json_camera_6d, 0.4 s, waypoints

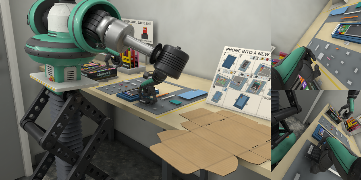R 58 57 1419, 1 95 32, -64 -24 73, 33, tips 15 14 112, 16 80 112, 6 44 66, -10 40 59, -21 41 53. L -125 -127 1711, 1 94 33, -97 9 -23, 6, tips 18 -32 106, 18 -62 108, 6 -43 74, -10 -40 66, -21 -39 60. Base. Camera 522, -1 -95 -32
{"right": {"position": [0.058, 0.057, 1.419], "rotation": [-0.764, 0.213, -0.609, -0.645, -0.238, 0.726], "gripper": 0.033, "thumb": [0.015, 0.014, 0.112], "index": [0.016, 0.080, 0.112], "middle": [0.006, 0.044, 0.066], "ring": [-0.010, 0.040, 0.059], "little": [-0.021, 0.041, 0.053]}, "left": {"position": [-0.125, -0.127, 1.711], "rotation": [0.250, 0.320, -0.914, -0.968, 0.092, -0.233], "gripper": 0.006, "thumb": [0.018, -0.032, 0.106], "index": [0.018, -0.062, 0.108], "middle": [0.006, -0.043, 0.074], "ring": [-0.010, -0.040, 0.066], "little": [-0.021, -0.039, 0.060]}, "base": [0.000, 0.000, 0.000]}

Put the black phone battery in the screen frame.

{"right": {"position": [0.036, 0.009, 1.462], "rotation": [-0.764, 0.331, -0.555, -0.638, -0.251, 0.728], "gripper": 0.018, "thumb": [0.016, 0.020, 0.111], "index": [0.016, 0.074, 0.110], "middle": [0.006, 0.045, 0.063], "ring": [-0.010, 0.042, 0.056], "little": [-0.021, 0.041, 0.052]}, "left": {"position": [-0.125, -0.127, 1.711], "rotation": [0.250, 0.320, -0.914, -0.968, 0.092, -0.233], "gripper": 0.006, "thumb": [0.017, -0.032, 0.106], "index": [0.018, -0.062, 0.108], "middle": [0.006, -0.044, 0.074], "ring": [-0.010, -0.040, 0.066], "little": [-0.021, -0.039, 0.060]}, "base": [-0.001, 0.001, 0.000]}
